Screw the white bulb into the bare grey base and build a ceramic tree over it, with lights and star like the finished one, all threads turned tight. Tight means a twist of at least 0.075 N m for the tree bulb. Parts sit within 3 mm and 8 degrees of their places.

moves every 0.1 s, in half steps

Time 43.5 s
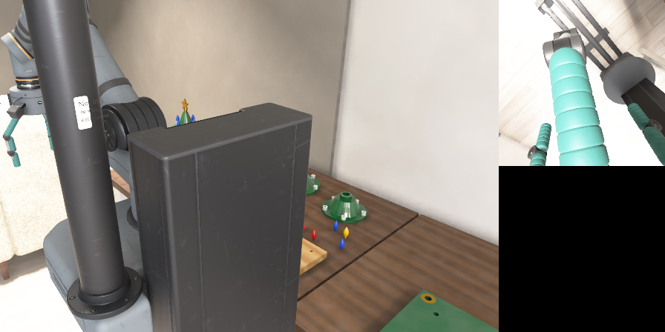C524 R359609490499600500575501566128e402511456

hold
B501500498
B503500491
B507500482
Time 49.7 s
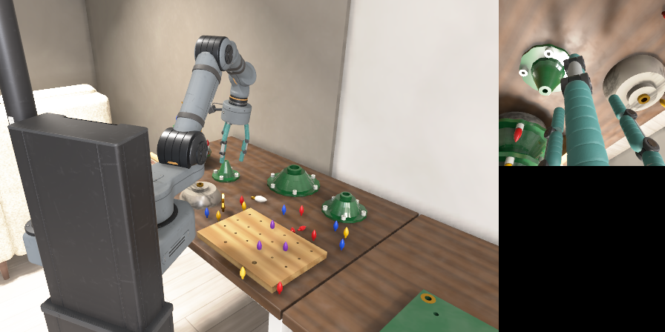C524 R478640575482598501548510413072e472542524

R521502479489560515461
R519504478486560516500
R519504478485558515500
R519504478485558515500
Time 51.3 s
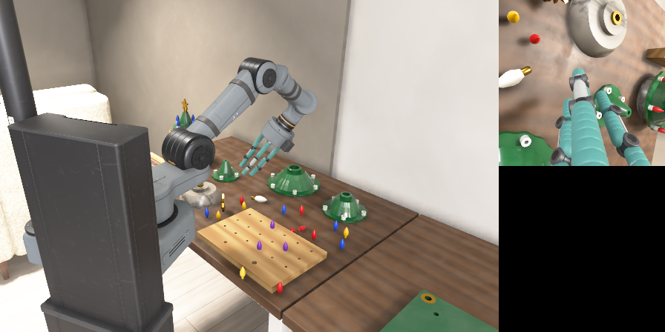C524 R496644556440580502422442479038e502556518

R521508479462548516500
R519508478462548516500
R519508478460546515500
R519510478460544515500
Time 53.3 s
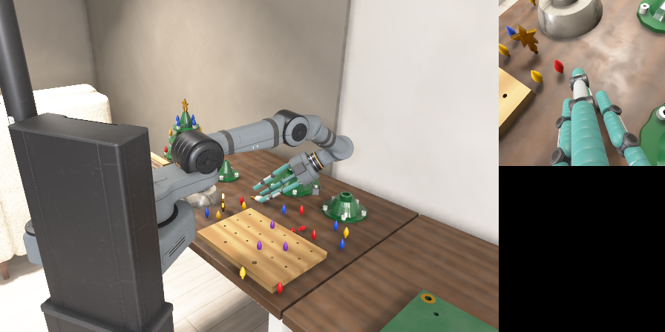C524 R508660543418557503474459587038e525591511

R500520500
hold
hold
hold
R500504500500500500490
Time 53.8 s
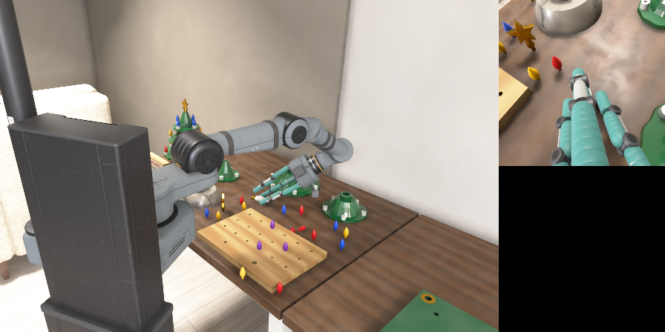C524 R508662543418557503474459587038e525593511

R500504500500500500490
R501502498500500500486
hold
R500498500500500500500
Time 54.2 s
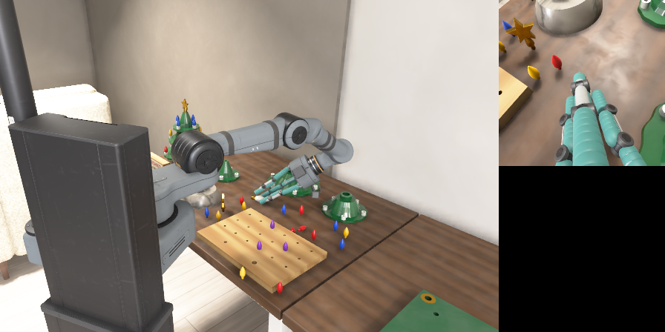C524 R508662543418557503474458587026e525593511

hold
hold
hold
R500488500
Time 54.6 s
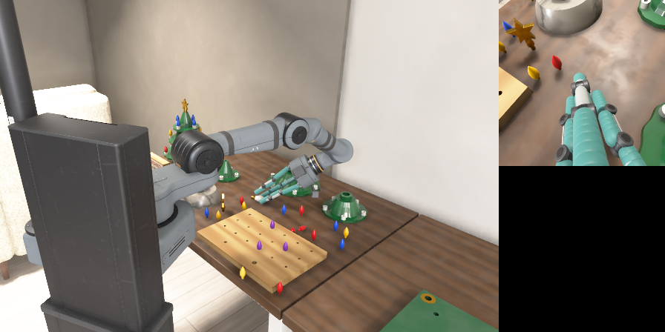C524 R508662543418557503474459587025e525593511

R499474502501500498500
R497460507507498494500
R491448516513494491500
R482448529526488481500
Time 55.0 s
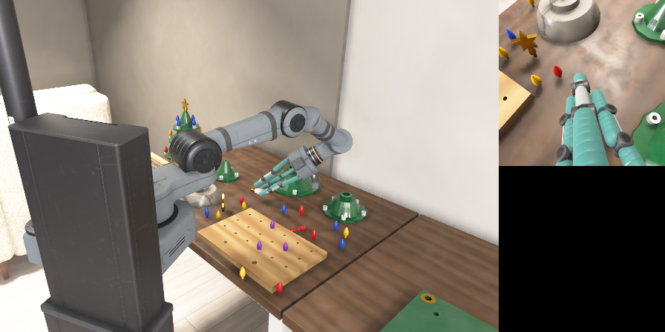C524 R508656544420560505472456585025e522582512

R475456541537484471500
R468466543542482466500
R468472538542480464500
R466476533541478463500
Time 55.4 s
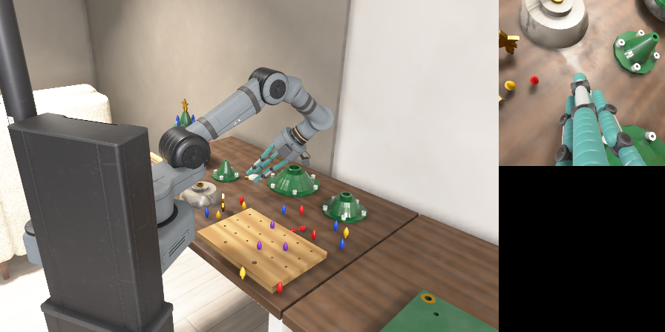C524 R501646553436575517448442563025e507560513

R463480525537476462500
R459484519535476461500
R457484513534476458500
R455486508532474457500
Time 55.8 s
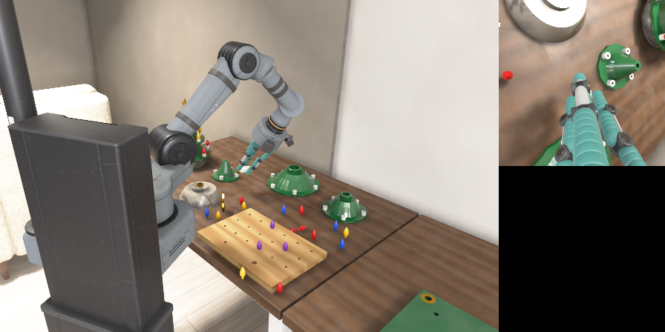C524 R492642558456585530423448535025e486543510

R451488502530474457500
R449490497529474456500
R447490491525472454500
R444492484522472455500
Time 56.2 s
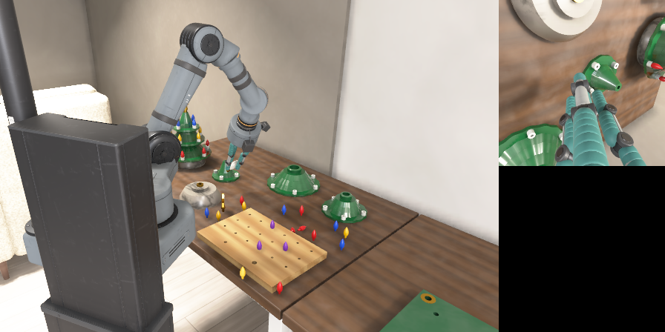C524 R481639558479587544404473509025e463532502

R439494479520474454500
R440498473519476454500
R441500471516478455500
R444500468513480457500
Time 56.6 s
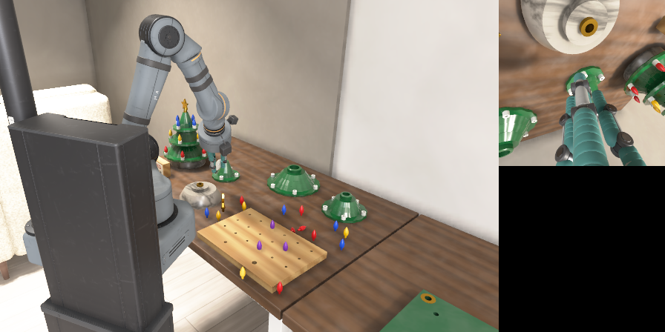C524 R468639552500583555401507489025e441528493

R447504467510480458500
R451506467508482462500
R457510470506486468500
R468512474505490474500e464516462
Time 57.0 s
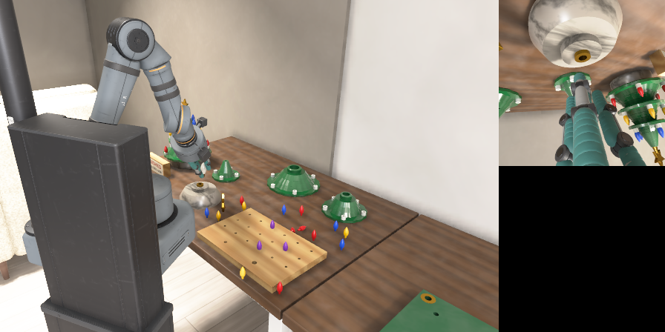C524 R457640545515577562409535478025e426530483

R484514486503496484500e480516476
R494512493500498491500
hold
hold
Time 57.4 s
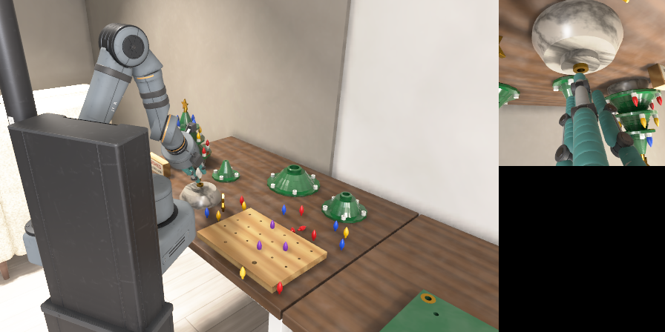C524 R455642542520575563413543476025e424532480

hold
hold
hold
R502504501
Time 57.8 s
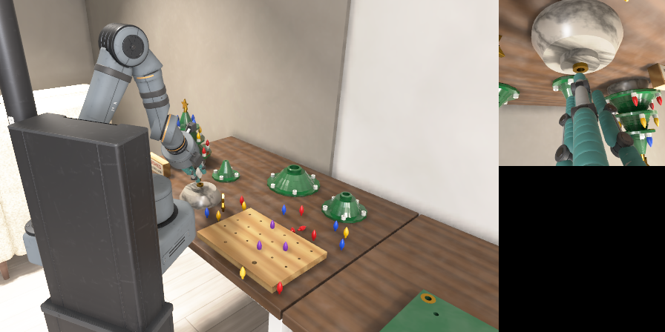C524 R454642542520575563413543476025e424532480

R502508501502500501500
R502508501e504510495
R500508500e501510494
R499508497
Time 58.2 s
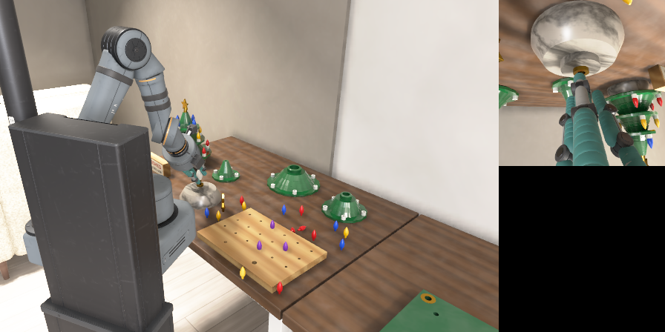C524 R455644542519575564413542476025e425534480

R500508500
R499508502
R500506500
R500502500
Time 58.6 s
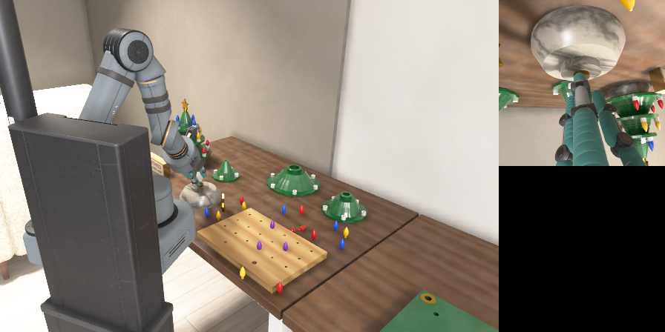C524 R455646542519575564413543476025e426535481

hold
hold
R500500500500500500513
hold
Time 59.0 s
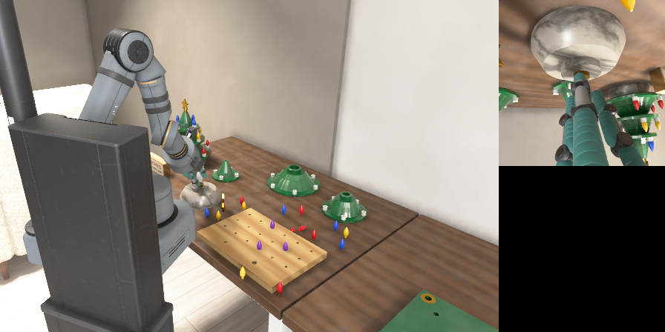C524 R455646542519575564413543476027e426535481

hold
hold
hold
hold
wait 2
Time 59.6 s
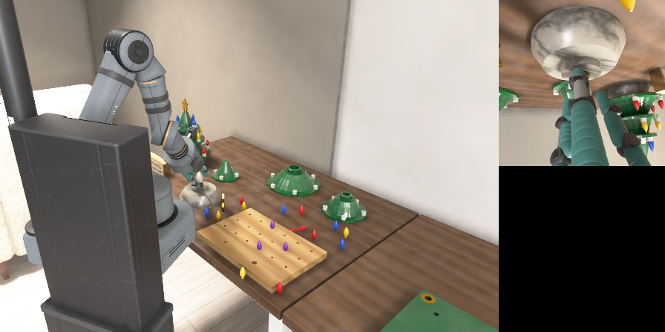C524 R455646542519575564413543477039e426535481

R500490500497496497500
R500478500494490493500
R499472502490476483500
R501474503484462473500
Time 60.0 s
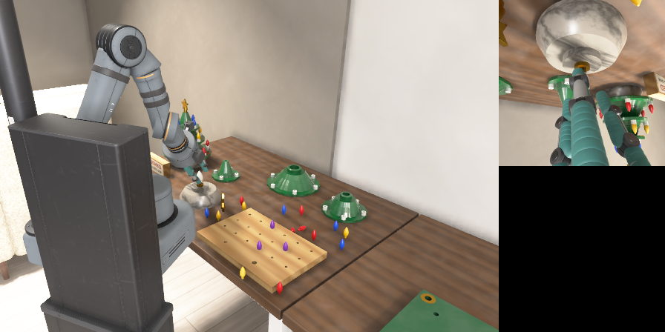C524 R455641543518577562421549463039e423532479

R501478503479456469500
R501484503479454469495
R500488500481452469500
R502490501481450469500
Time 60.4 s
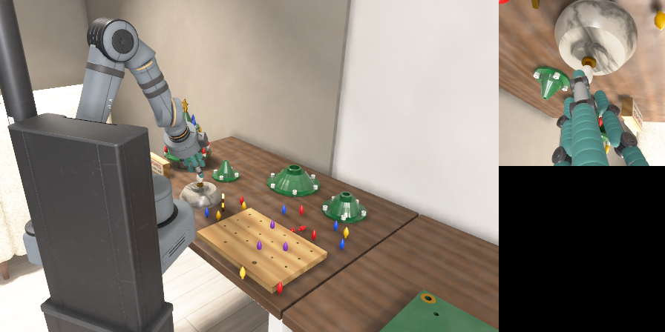C524 R455638543517582555454556431034e419529478

R501492503481450469500
R499494502482450472500
R499496502481450474500
R501496503481448474500e499496506
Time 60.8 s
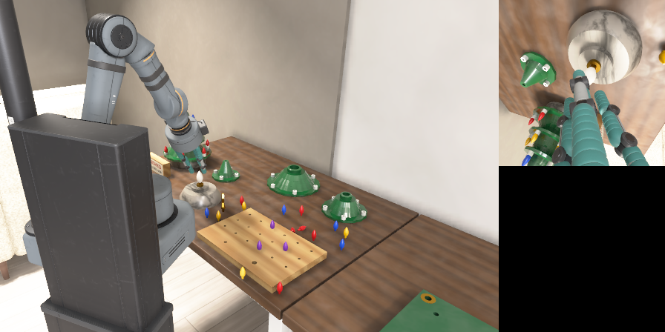C524 R455636544515586549496550414034e418527480

R501496503482448477500
R499496497482446477500
R500498500482446477500
R501500503482446477500
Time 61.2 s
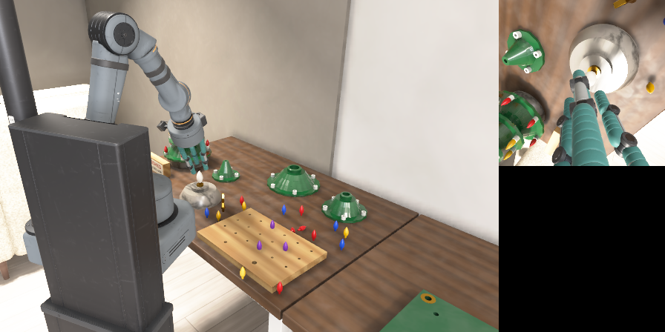C524 R455635544513590542540535415034e418526482

R499498502483446479500
R500498500483446479500
R502498501485444480500
R499498502484444482500e501506507
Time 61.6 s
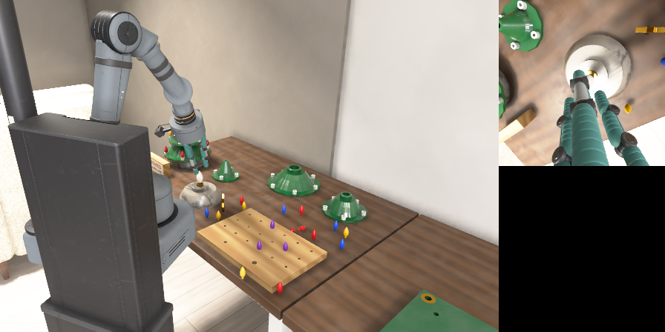C524 R455635544511593536576516437034e419526484

R499500502483444484500
R500500500483444484500
R503500503485444485500
R501500503486444487500
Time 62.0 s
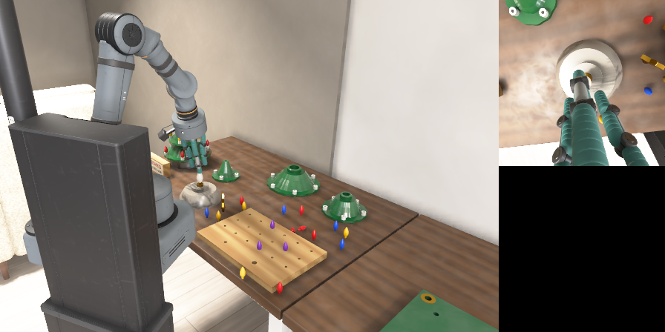C524 R455635545508595529596499474034e421527487

R499500502486444487500
R499500502486442487500
R501502503485442489500
R501502503487442490500
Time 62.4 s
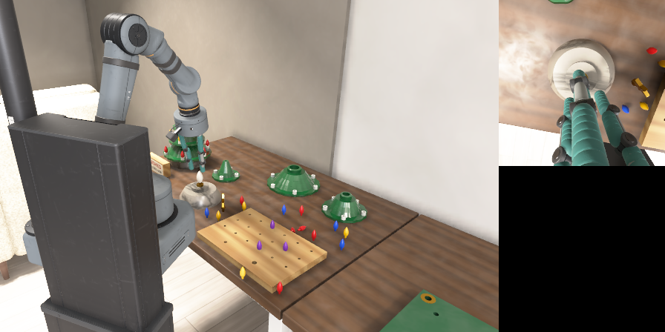C524 R455635545507597522599490513034e423527490

R501502503488442492500
R500502500488442492500
R500502500487440494500
R499502502487440494500
